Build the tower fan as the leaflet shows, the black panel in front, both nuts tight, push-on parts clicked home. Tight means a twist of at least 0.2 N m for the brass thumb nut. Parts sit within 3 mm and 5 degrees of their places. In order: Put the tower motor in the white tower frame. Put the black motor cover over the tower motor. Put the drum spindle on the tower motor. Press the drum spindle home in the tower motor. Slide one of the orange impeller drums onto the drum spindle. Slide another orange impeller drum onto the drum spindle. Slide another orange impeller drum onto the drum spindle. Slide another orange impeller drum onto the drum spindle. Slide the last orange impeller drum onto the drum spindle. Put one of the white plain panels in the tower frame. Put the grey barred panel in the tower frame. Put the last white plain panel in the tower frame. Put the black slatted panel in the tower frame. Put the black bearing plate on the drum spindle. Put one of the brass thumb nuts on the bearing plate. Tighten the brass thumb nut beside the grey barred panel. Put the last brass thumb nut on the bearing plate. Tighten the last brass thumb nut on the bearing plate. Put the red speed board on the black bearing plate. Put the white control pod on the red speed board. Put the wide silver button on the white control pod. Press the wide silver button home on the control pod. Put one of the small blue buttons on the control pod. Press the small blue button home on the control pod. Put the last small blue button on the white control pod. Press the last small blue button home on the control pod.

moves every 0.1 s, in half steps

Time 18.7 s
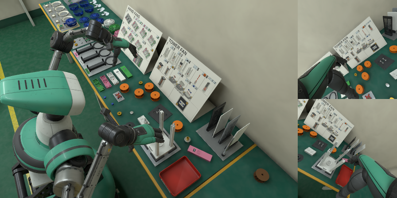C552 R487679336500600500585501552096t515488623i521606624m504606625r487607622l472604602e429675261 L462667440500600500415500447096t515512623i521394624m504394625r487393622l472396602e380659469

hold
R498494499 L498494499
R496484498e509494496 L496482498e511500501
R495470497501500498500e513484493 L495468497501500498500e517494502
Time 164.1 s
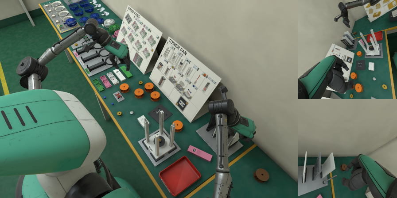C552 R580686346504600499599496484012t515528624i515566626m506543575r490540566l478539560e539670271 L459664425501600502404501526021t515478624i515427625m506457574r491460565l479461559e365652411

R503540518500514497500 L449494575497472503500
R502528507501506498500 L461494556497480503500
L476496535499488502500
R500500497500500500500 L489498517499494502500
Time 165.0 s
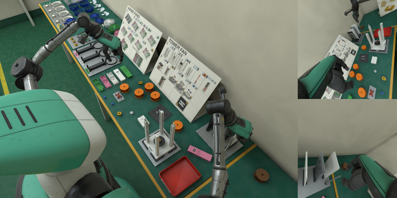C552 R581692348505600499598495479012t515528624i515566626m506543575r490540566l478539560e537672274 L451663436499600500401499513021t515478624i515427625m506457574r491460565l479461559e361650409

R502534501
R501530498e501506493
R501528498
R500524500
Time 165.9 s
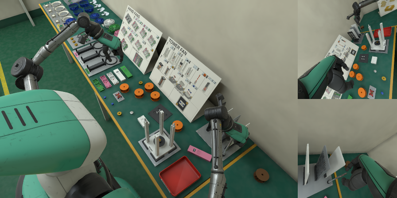C552 R581701348505600499598495479012t515528624i515566626m506543575r490540566l478539560e537675272 L451663436499600500401499513021t515478624i515427625m506457574r491460565l479461559e361650409

R498498506
Rt500505500i501493500
Rt500504500i501494500
Rt500504500i501494500
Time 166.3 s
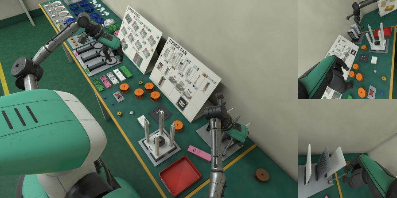C552 R580701349505600499598495479001t515534624i516557626m506543575r490540566l478539560e537675273 L451663436499600500401499513021t515478624i515427625m506457574r491460565l479461559e361650409

Rt500504500i501493499
Rt500504500
Rt500501499i500498499
Rt500505498i500495498m500500498r500500499l501500499
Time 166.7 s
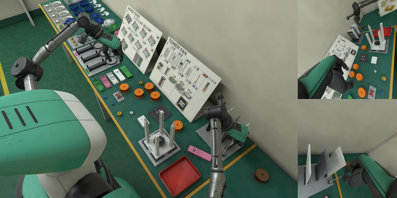C552 R580701349505600499598495479000t515536624i516554626m506543575r490540566l478539560e537675273 L451663436499600500401499513021t515478624i515427625m506457574r491460565l479461559e361650409

Rt500508497i501491497m500500497r500500497l501500497
Rm500500497
Rt501508498m500500497r500500497l501500497
Rm500500497r500500498
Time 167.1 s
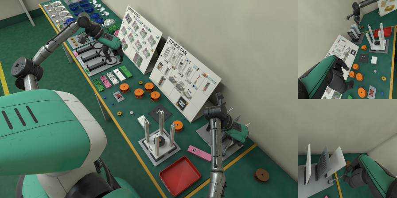C552 R580701349505600499598495479000t515536624i516553625m506543570r490540563l479539556e537675273 L451663436499600500401499513021t515478624i515427625m506457574r491460565l479461559e361650409

Rt502508498
hold
hold
hold
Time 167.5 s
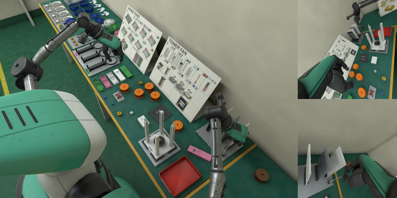C552 R580701349505600499598495479000t516536624i516553625m506543569r490540562l479539556e537675273 L451663436499600500401499513021t515478624i515427625m506457574r491460565l479461559e361650409

Rt500508497
hold
hold
hold
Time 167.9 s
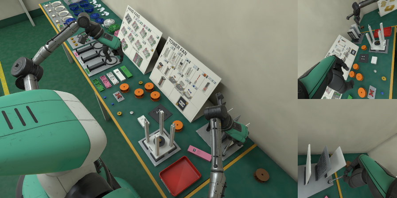C552 R580701349505600499598495479000t515537624i516553625m506543569r490540562l479539556e537675273 L451663436499600500401499513021t515478624i515427625m506457574r491460565l479461559e361650409

hold
R500492500
R500484500
R498474499
R494466498
